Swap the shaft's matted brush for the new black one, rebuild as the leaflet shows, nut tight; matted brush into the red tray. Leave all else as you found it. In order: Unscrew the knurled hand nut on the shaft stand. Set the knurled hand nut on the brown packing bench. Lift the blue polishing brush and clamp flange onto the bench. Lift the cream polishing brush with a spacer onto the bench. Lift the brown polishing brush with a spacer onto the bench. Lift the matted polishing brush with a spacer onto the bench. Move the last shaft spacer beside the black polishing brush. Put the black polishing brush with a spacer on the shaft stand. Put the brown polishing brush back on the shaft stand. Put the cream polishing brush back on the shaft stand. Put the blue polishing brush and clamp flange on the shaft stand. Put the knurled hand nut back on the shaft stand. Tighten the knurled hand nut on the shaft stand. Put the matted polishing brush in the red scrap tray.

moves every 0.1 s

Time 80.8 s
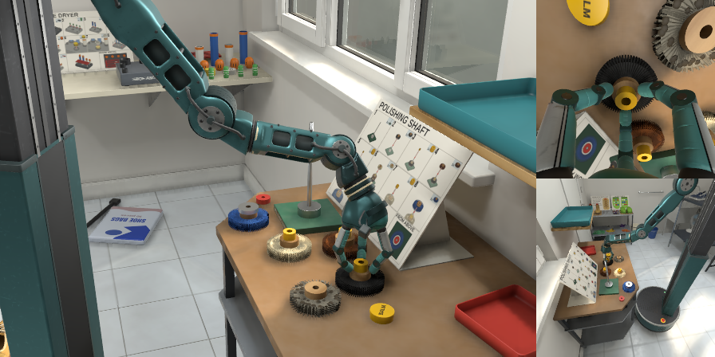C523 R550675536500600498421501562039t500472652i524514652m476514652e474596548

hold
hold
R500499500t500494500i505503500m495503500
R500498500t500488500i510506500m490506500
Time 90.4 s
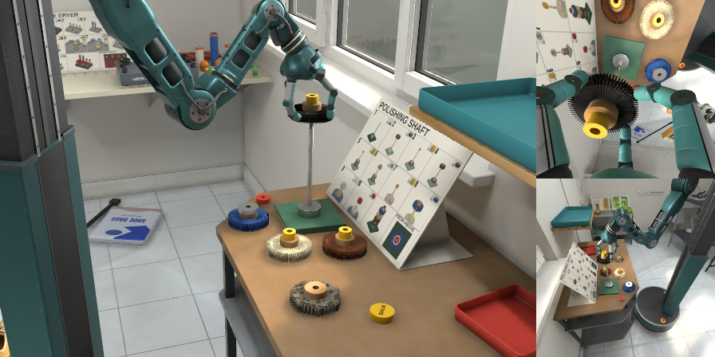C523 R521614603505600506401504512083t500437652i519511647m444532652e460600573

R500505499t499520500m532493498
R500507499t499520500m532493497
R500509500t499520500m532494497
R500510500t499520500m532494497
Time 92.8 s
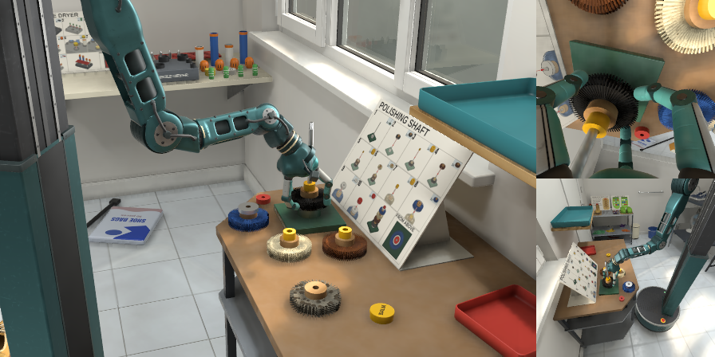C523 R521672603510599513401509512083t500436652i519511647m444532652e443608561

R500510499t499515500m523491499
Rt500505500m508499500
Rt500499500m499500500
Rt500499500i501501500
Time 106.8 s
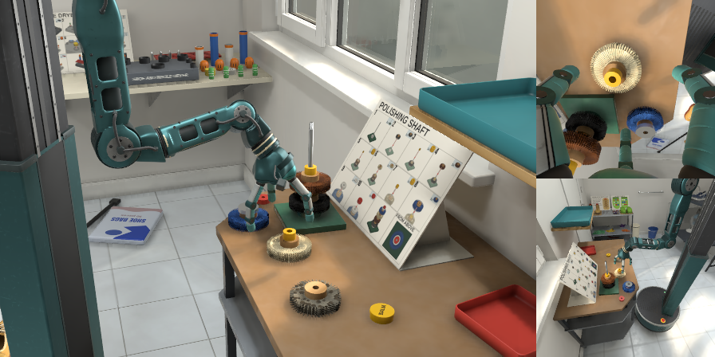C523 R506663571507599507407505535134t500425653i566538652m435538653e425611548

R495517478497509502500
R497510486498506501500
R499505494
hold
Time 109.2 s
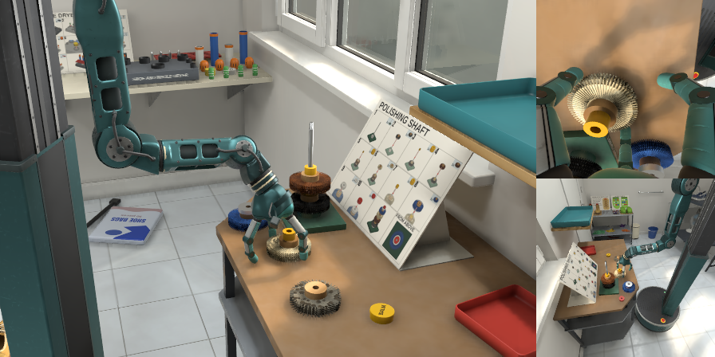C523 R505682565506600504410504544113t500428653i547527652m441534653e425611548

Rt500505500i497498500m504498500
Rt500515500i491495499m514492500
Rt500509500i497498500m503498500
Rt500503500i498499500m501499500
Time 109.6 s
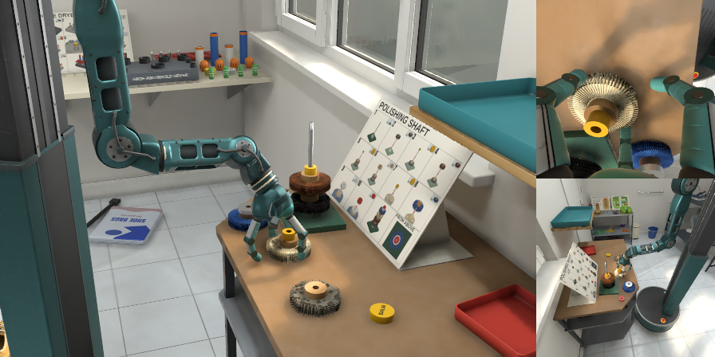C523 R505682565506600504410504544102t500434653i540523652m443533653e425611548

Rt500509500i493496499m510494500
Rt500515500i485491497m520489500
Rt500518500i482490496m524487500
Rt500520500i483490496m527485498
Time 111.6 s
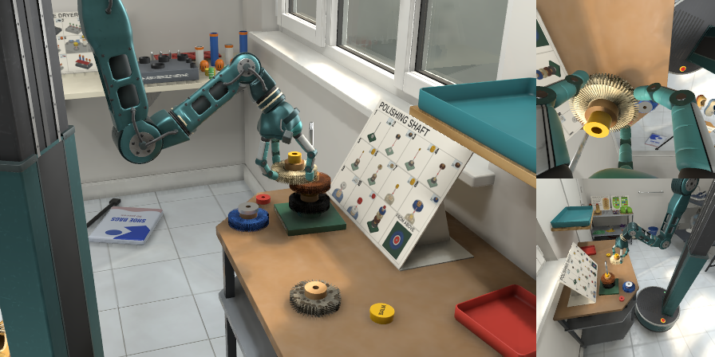C523 R509635574506600504406504533083t500437652i519511648m444532652e434610553

R510448521500494501500m528488498
R513453527500493501500m528488498
R516461535500491500500m528488498
R518471542500490500500m528488498
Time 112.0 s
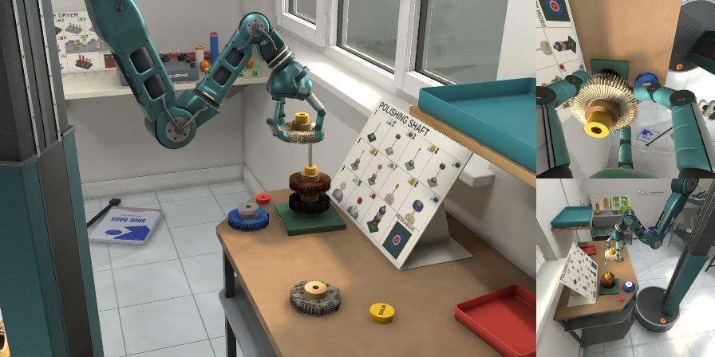C523 R515617586505600505403504523083t500437652i519511648m444532652e450606562

R517481544500491500500m529488498
R515490539501493500500m529488498
R512496530501495500500m529489498
R508499519501496500500m529489498
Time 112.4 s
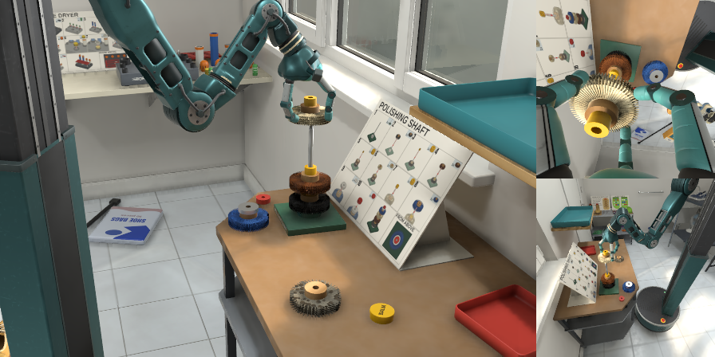C523 R520614600504600505401503514083t500437652i519511648m444532652e459600571

R504499511m529489498
Rm529489498
Rm529489498
Rm529490498
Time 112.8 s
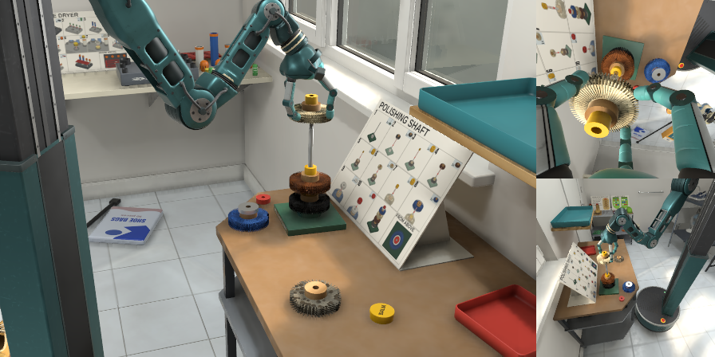C523 R521613602504600506401503512083t500437652i519511648m444532652e460599573

Rt499520499m529490498
R501502500t499520499m529490498
R502504500500500499500t499520499m530490498
R502506500t499520499m530490498
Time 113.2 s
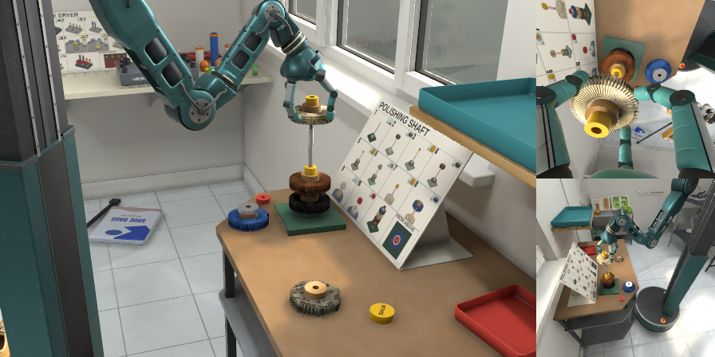C523 R521614602504600506401504512083t500437652i519511648m444533652e460600573

R501508500t499520499m530490498
R500511500t499520499m530491498
R499513500t499520499m530491498
R499514500t499520500m530491498
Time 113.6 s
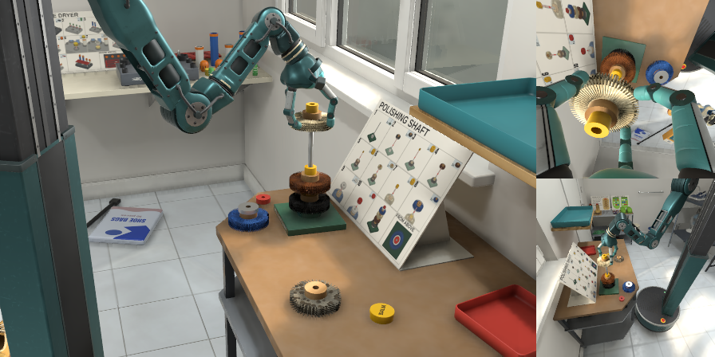C523 R522619603505600505401504512083t500437652i519511648m444533652e458601571

R500516500501500499500t499520500m530491498
R500518499t499520500m530491498
R500519499501500499500t499520499m530492498
R500520499502500498500t499520499m531492498
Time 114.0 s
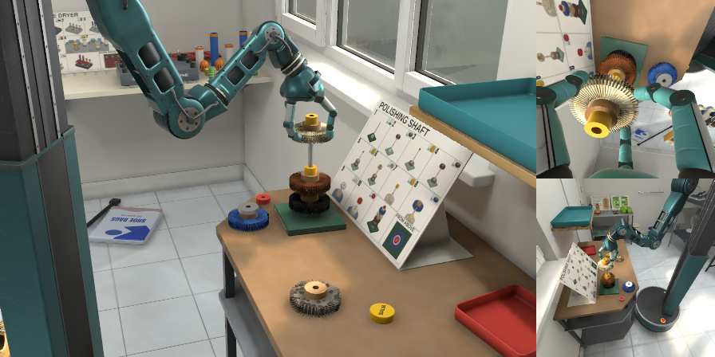C523 R522627603506600507401505512083t500437652i519511648m444533652e454603569

R500523499505500496500t499520499m531492498
R499527499506500496500t499520500m531492498
R499530499505500496500t499520500m531492498
R500529499t499520500m531492498
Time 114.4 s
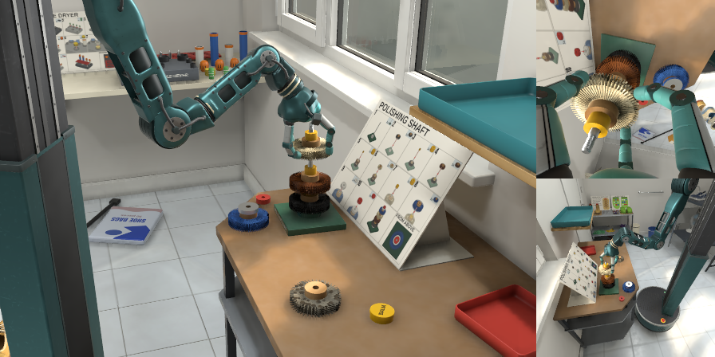C523 R522639603511598513401509512083t500438652i519511648m443533652e447607563

R500525499t499520499m531493498
R500519499t499520499m531493498
R500514499t499520499m532493498
R500508499t499510500m516495500
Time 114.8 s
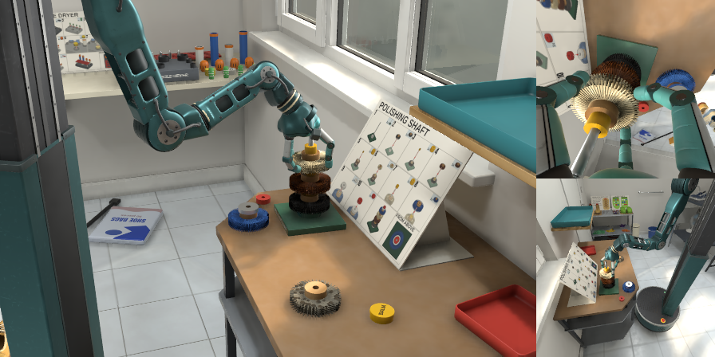C523 R522646603511598513401509512083t500438652i519511648m443533652e445608562

R500503499t500499500m501500500
Ri501501500m499500500
Rt500498500i502501500m499500500
Rt500498500i503502500m499500500
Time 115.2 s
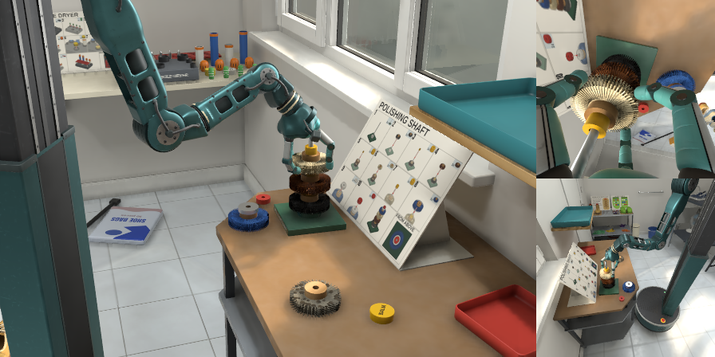C523 R522646602511598514401510512087t500435652i520511648m440534652e444608561

Rt500497500i503502500m499501500
Rt500494500i514508503m494504501
Rt500490500i525514504m488507500
Rt500487500i533519504m488507500
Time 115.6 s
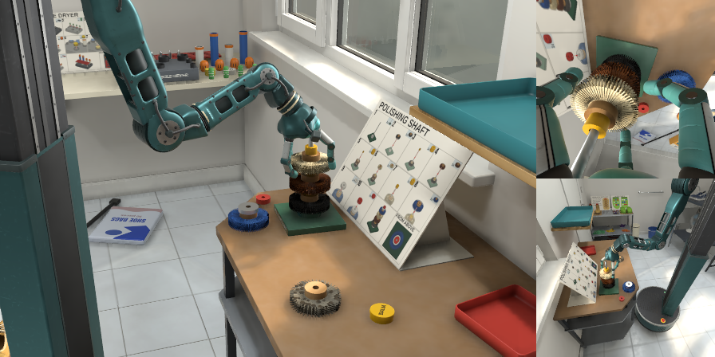C523 R522646602511598514401510512113t500427652i537521651m432539652e444608561

Ri533519502
Ri524514500
Rt500500501m500500501
Rt500503501m502499501
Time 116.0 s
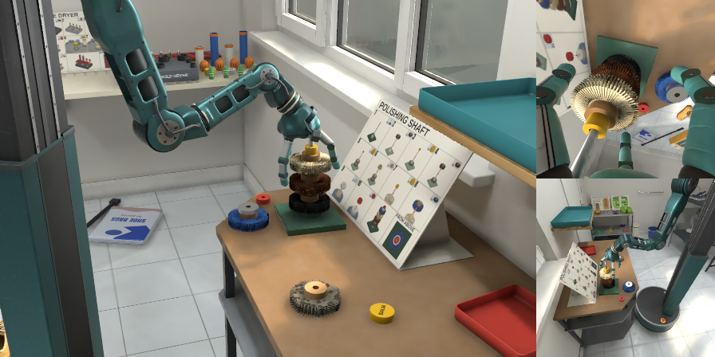C523 R522646602511598514401510512143t500420653i565538652m426542652e444608561

Rt500504500m503498501
Rm504498500
Rm504498500
Rm504498500
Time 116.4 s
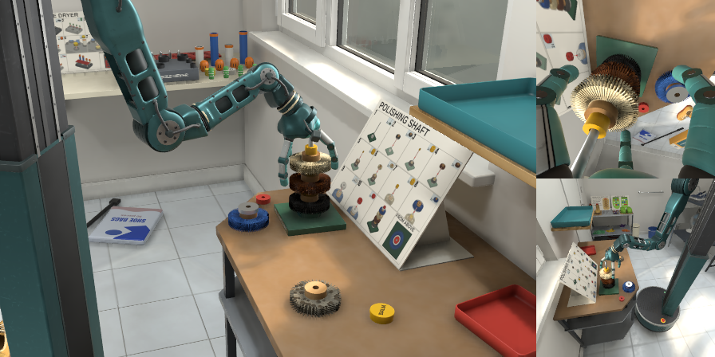C523 R522646602511598514401510512138t500424652i566538652m431540653e444608561

Rm503498500
hold
R499498500t500504500i496498500m503498499
R498493498m503498499
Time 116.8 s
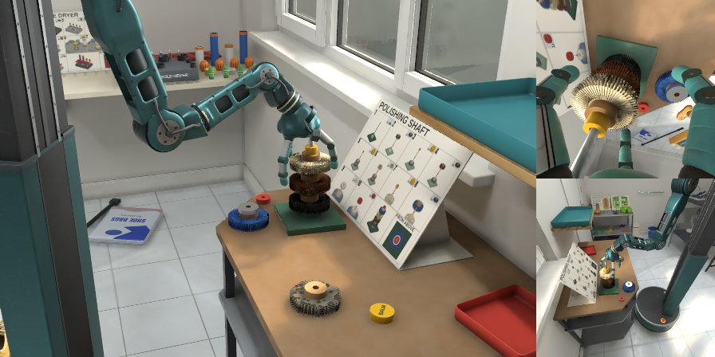C523 R521646602511598514401510512132t500426652i564537652m435537653e444608561

R494486493t500504500m504498500
R489480485t500503501i495497501m505497501
R481481476t500499500i499500500m501499500
R473486469500501501500t500501501i495497501m505497501
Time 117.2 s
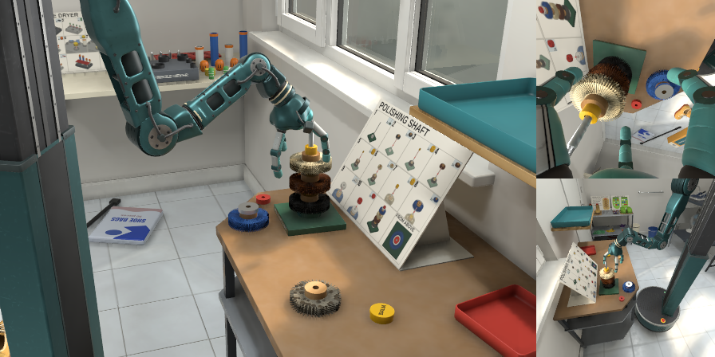C523 R516639595512598514401510512124t500428653i560535653m439535653e441609558

R469499477499504502500t500500499i501501500m499501500
R469517495497508504500t500501500
R470531512496511505500
R473537520495512505500
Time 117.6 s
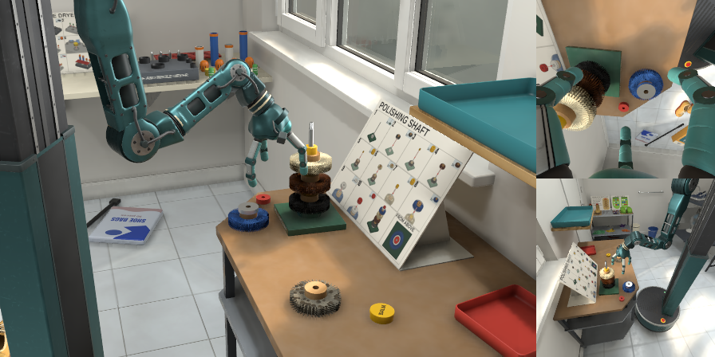C523 R503646594508599509403505524125t500429653i561535653m439535653e432610554

R475538523496512504500
R476538523496512504500
R476535521497511505500
R478531519497510504500
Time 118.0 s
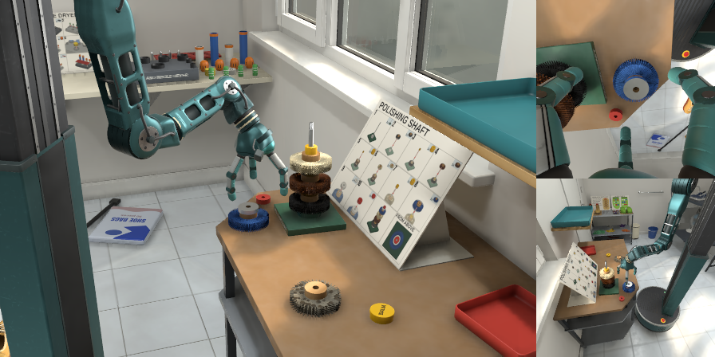C523 R493662603503600502408502540125t500429653i561535653m438536653e432610557

R483525515498508503500
R489517511498505502500
R494510505499503502500
R497504502
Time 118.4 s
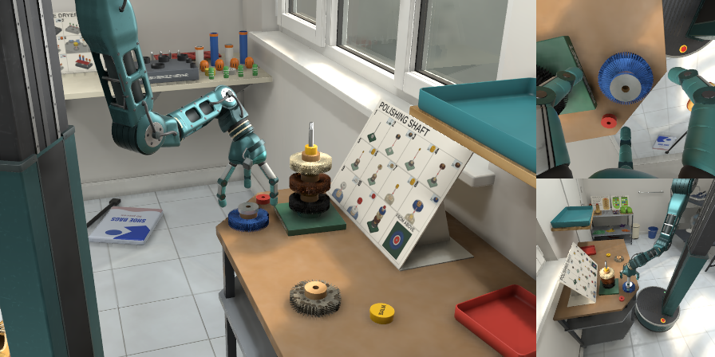C523 R488668606500600499411501546125t500429653i561535653m438536653e434610561

hold
R500499500
hold
hold
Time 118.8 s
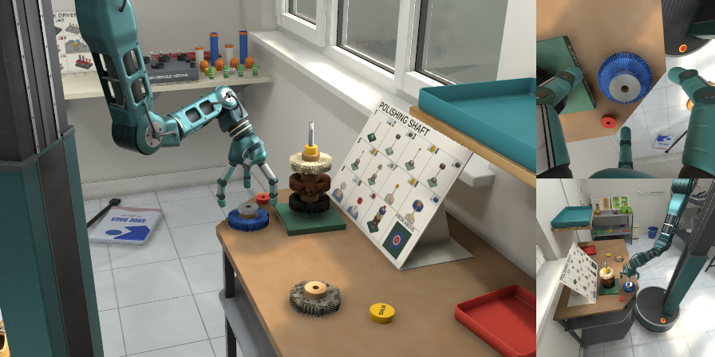C523 R488668606500600500411500546125t500429653i561535653m438536653e434610561

R501505500
R501510500
R500518500
R500524500
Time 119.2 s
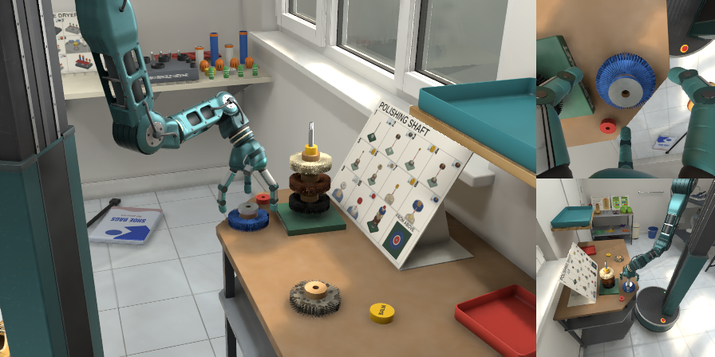C523 R488674607500600500411500546125t500429653i561535653m438536653e434609561

R501525499
R501521499
R500516500
R500511500
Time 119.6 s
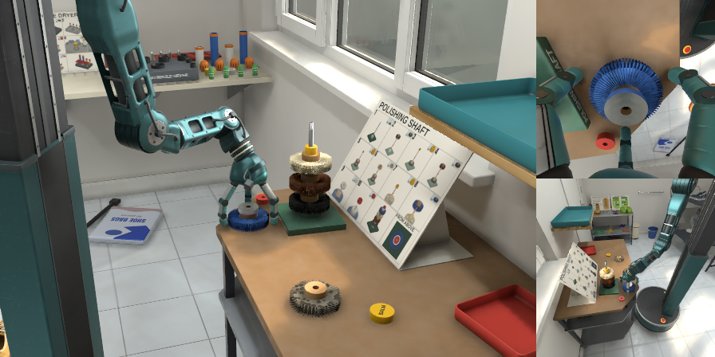C523 R489681606500600500411500546125t500429653i561535653m438536653e435609562

R500505500
hold
hold
Rt500506500i496498500m504498500
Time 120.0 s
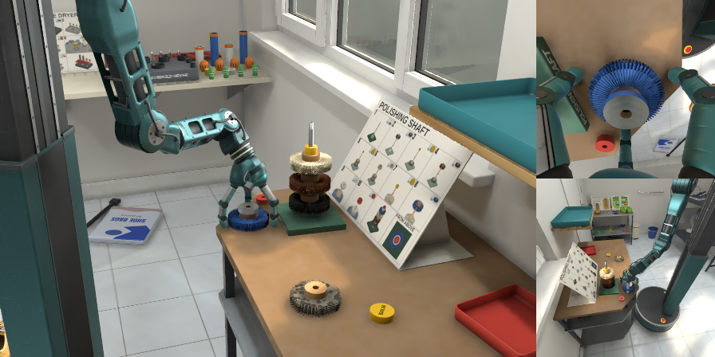C523 R489683606500600500411500546125t500429653i561535653m438536653e435609563

Rt500511500i491495500m509495500
Rt500511500i490494500m509495500
Rt500508500i490494500m509495500
Ri490494500m510495500
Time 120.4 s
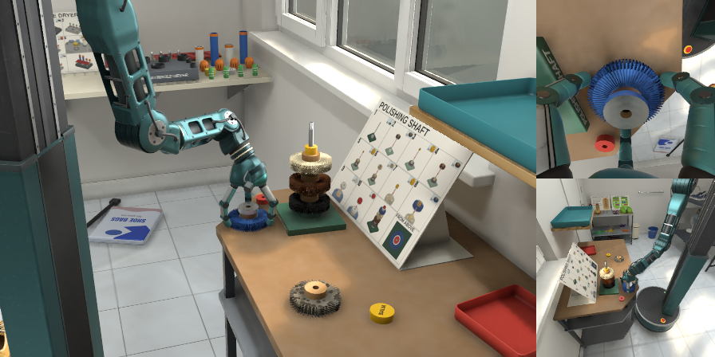C523 R489683606500600500411500546101t500441653i550529653m448530653e435609563

Rt500503500i496498500m509495500
Rt500505500i501501500m499500500
Rt500498500i495497500m504498500
Rt500504500i486492499m512493499
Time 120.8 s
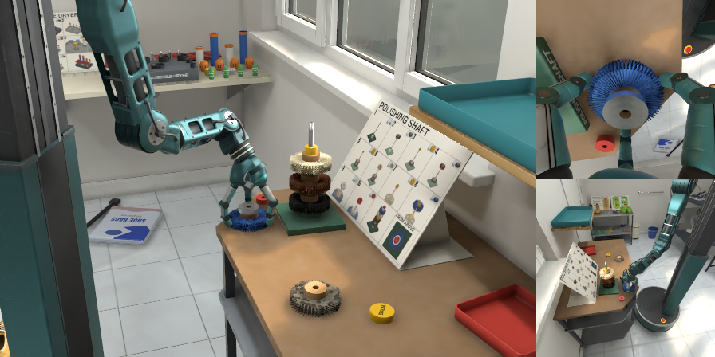C523 R489683606500600500411500546098t500442653i549528653m450529653e435609563

Rt500510500i478487497m521488497
Rt500513499i479488497m521488497
hold
hold
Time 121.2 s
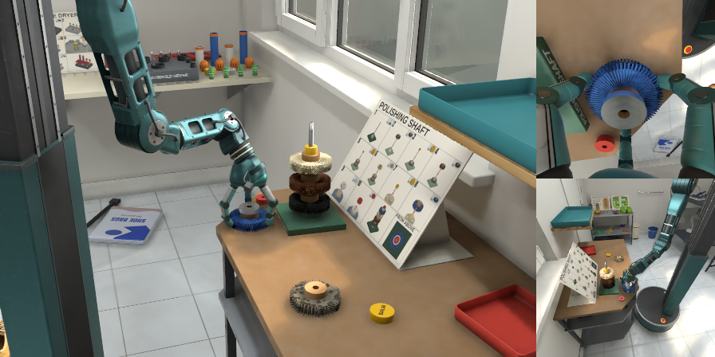C523 R489683606500600500411500546095t500442653i547527653m452528652e435609563

R500495500
R500489500
R501478500
R501468500
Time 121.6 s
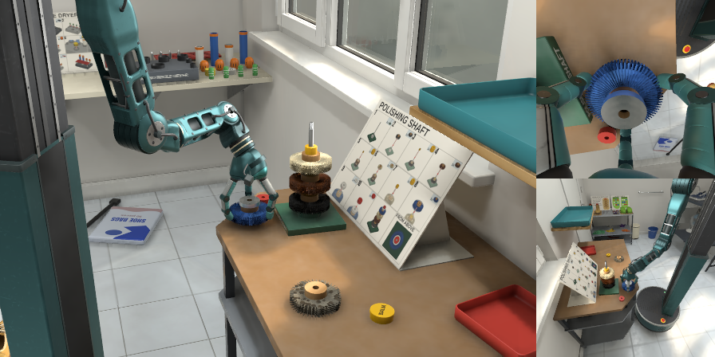C523 R489676606500600500411500546095t500442653i547527653m452528652e435609562

R504457500500498500500
R506450501500497500500
R510446501500496501500
R513445502500495501500
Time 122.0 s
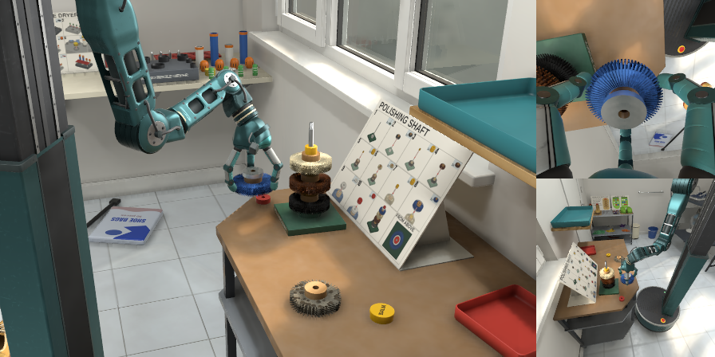C523 R492655607500600500409500542095t500442653i547527653m452528652e435609562

R515445502500495500500
R515446502500494500500
R516446502499494500500i481487497m519487498
R518447502499494500500i481487497m519487498
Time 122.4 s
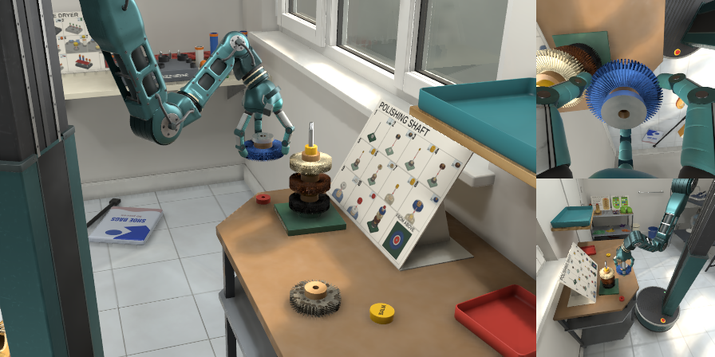C523 R498633608500600500406500534095t500442653i547527653m452528653e442607568

R524450503500493500500i481487497m519487498
R531456503500491500500i481487497m519487498
R540465504500490500500i481487497m519487498
R546475504500490500500i481487497m519487498
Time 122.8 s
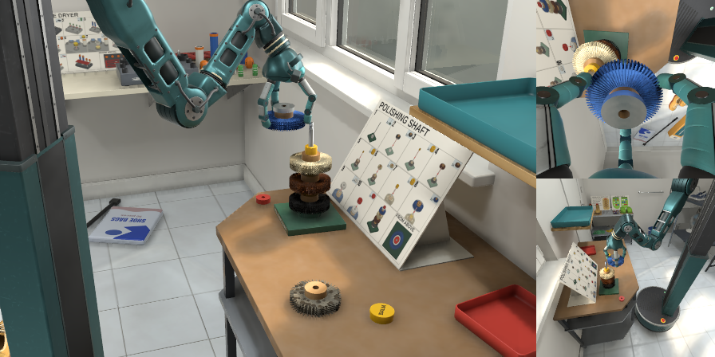C523 R512616609500600500402500522095t500442653i547527653m452528653e455600577

R544486504500491500500i481487497m519487497
R537494503500493500500i481487497m519487497
R526498502500495499500i481487497m519487497
R515499502500497499500i481487497m519486497
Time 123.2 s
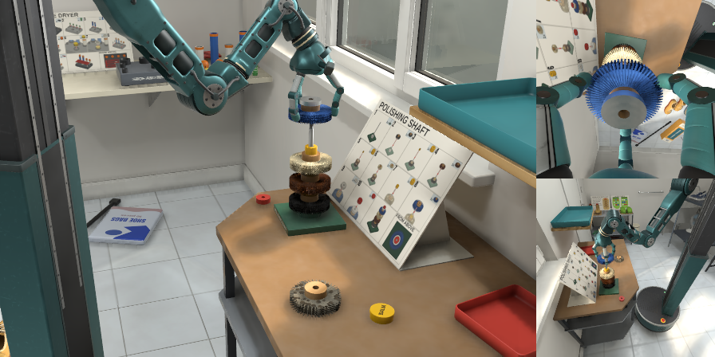C523 R526614610500600499401500512095t500442653i547527653m452528653e465594580

R506500501i481487497m519486497
Ri481486497m519486497
R500500500i481486497m518486497
Ri481486497m518486497
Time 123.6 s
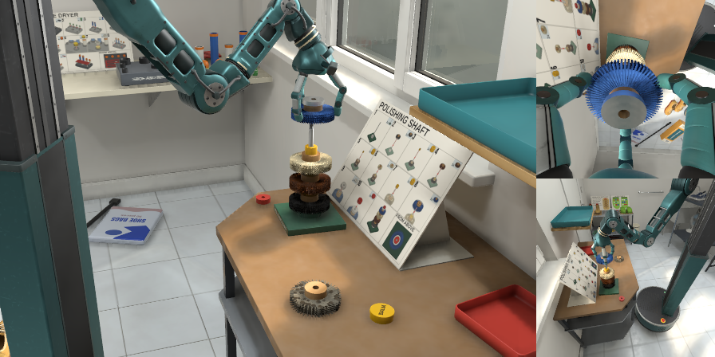C523 R527614610500600500401500512095t500442653i547527653m452528653e466593580

Ri482486497m518486497
R498502500i482486497m518486498
R497505500i482486497m518486498
R498507500i482486497m518486497
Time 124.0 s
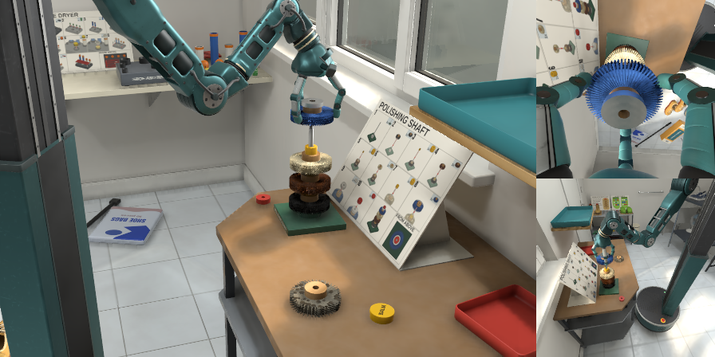C523 R527615610500600500401500512095t500442653i547527653m452528653e466594579

R499508500i482486497m518486497
R500510499i482486497m518486497
R500512499i482486497m518485497
R500514500i482485497m518485497
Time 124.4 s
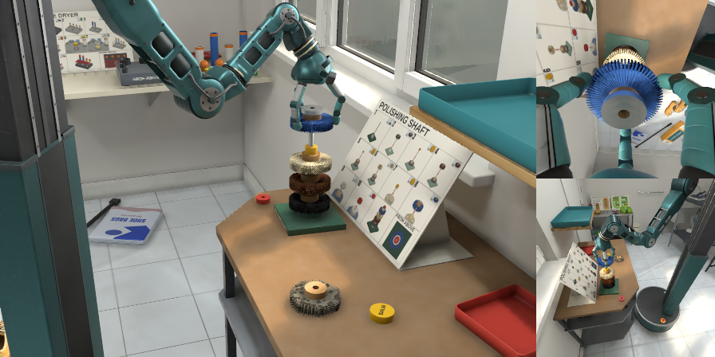C523 R527620610500600500401500512095t500442653i547527653m452528653e464595578

R499516500i482485497m518485497
R499517500i482485497m518485497
R500517500i482485497m518485497
R500516500i482485497m518485497
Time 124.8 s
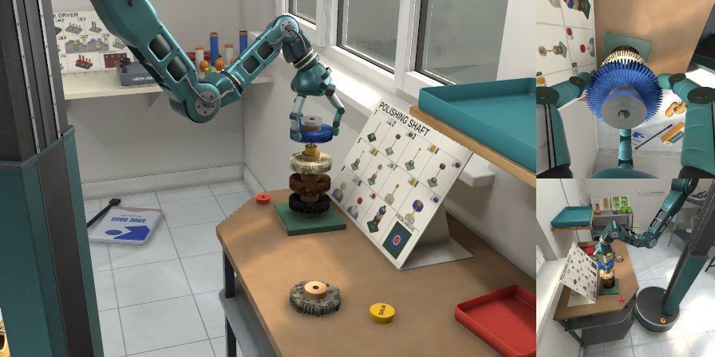C523 R527627610500600499401500512095t500442653i547527653m452528653e462597577

R500516500i482485497m518485497
R500512500i482485497m518485497
R500509500t500509500i487489498m513488498
Rt500503500i495496500m505496500
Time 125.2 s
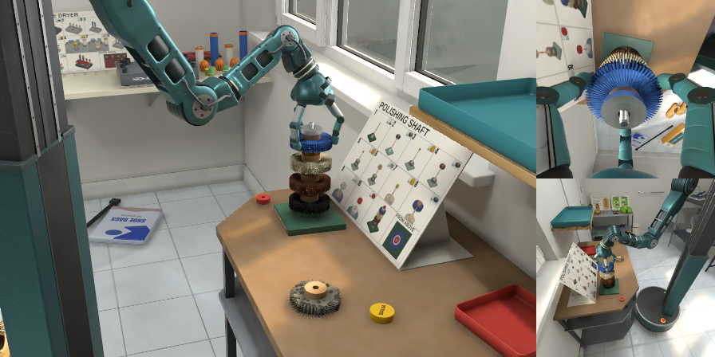C523 R527632610500600500401500512095t500442653i547527653m452528653e460598576

Rt500499500i501500500m499500500
R500500500t500499500i501501500m499501500
Rt500498500i501501500m499501500
Rt500498500i502501500m498501500
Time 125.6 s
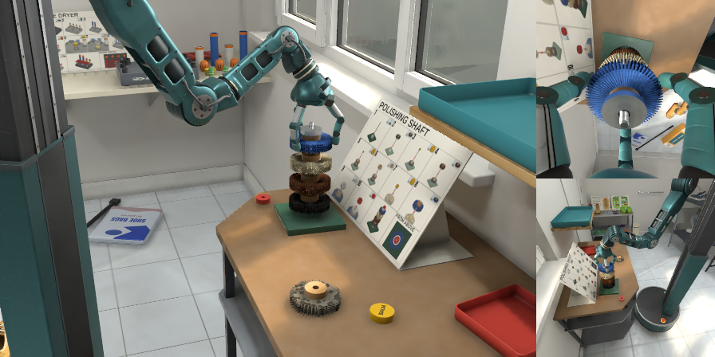C523 R527632610500600500401500512099t500440653i549528653m450529653e460598575

Rt500495500i506503500m495503500
Rt500490500i511506500m490506500
Ri510506500
hold
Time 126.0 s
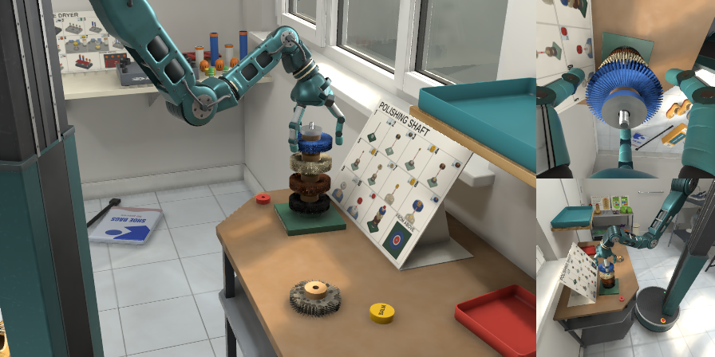C523 R527632610500600500401500512121t500431653i559534653m441534653e460598575

hold
hold
hold
hold
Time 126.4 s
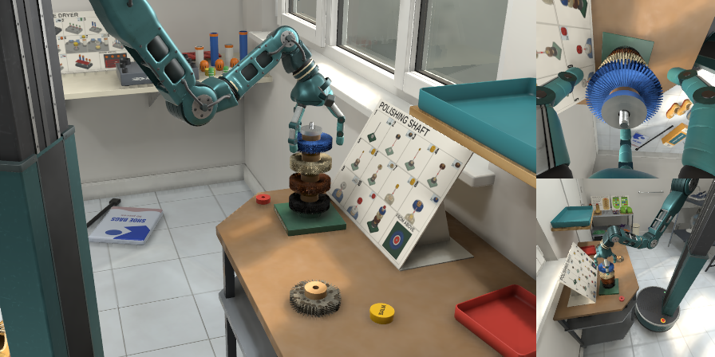C523 R527632610500600500401500512123t500430653i560535653m440535653e460598575

hold
hold
R500493499t500508500i496498500m504498500
R500484499t500513500i491495500m509495500
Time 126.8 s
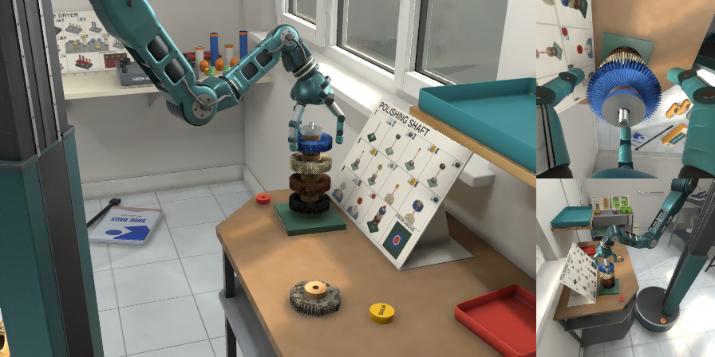C523 R527631610500600500401500512121t500431653i560535653m440534653e460598576

R500470500t500513500i490494500m510494500
R498459501t500507500i490494500m510494500
R491456506t500503500i490494500m510494500
R482462513t500502500i490494500m510494500
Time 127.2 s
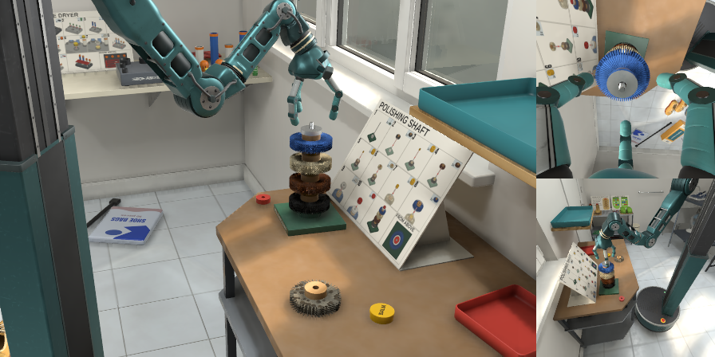C523 R524614612500600500401500512092t500444653i546527653m454527653e464595579

R469477522t500505500i490494500m510494500
R458492529t500507500i490494500m510494500
R453500532t500508500i496497500m504497500
R453504533t500511500i495497500m505497500
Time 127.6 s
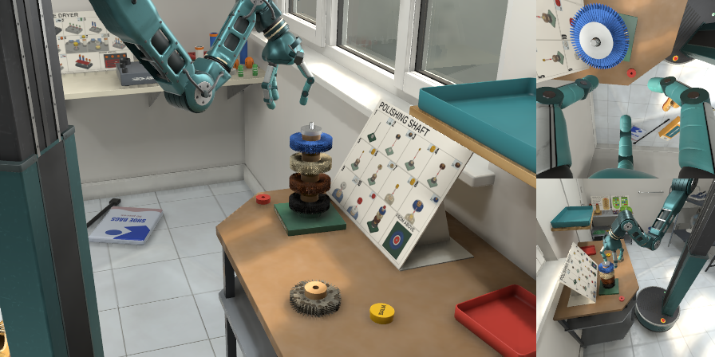C523 R507611624501600500401501512073t500451653i537521653m463521653e458595586

R456512531t500504500i498499500m501499500
R460524527t500504499i492495498m508495498
R472538519t500502500i498499500m502499500
R483549511t500503499i497498499m503498499
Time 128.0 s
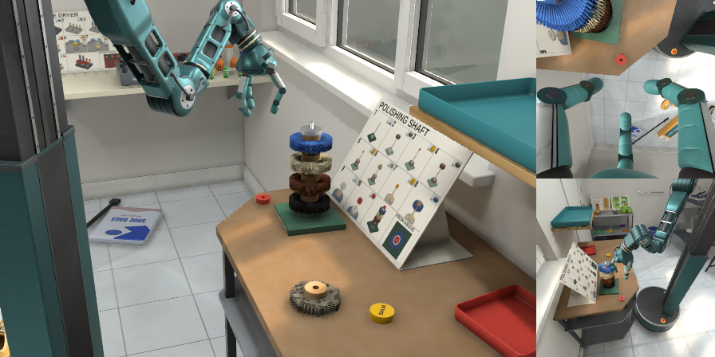C523 R493622634500600499401500512061t500457652i532519652m468519652e448598588

R493556505t500509499i491495498m508495498
R498557501t500504500i501501500m499501500
R500557500t500504499i496498499m504498499
R501557500t500498501i506503502m495503502
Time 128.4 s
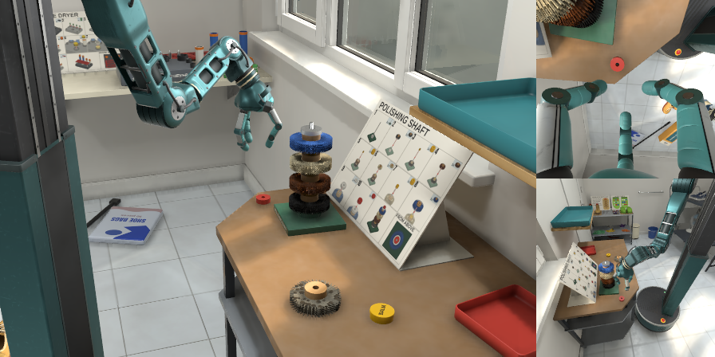C523 R492643634500600499401500512054t500463652i530517652m470517651e443602581

R503557500i504502501m496502501
R505556500501501499500
R510552501501503499500
R515545501501504500500
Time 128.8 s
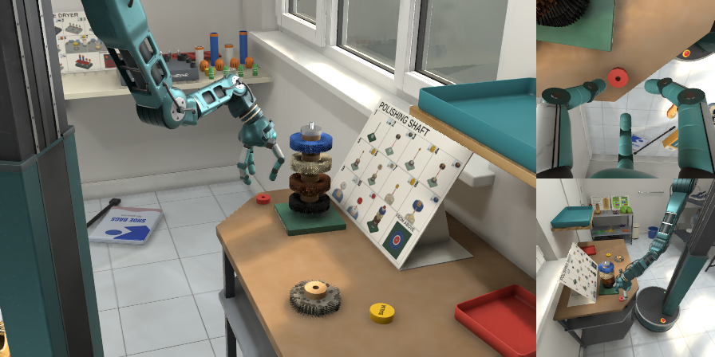C523 R494667635500600499401500514061t500461653i533519653m467519652e443602581

R514532501501504500500
R510520501
R505509501
hold
